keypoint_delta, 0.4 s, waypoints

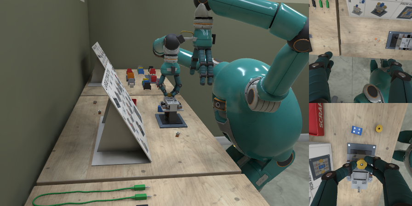R 78 321 1107, 0 100 1, 96 0 26, 16, tips 0 -16 145, 12 17 146, -12 17 146. L 151 168 799, 0 100 0, -14 0 99, 126, tips 0 75 145, 12 -74 147, -12 -74 147. Base. Camera 443, 1 32 95, 100 -3 0

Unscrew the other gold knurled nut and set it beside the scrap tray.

R502499496526500491474500511t500514493i500490497m500491496 L500500499 B500500500
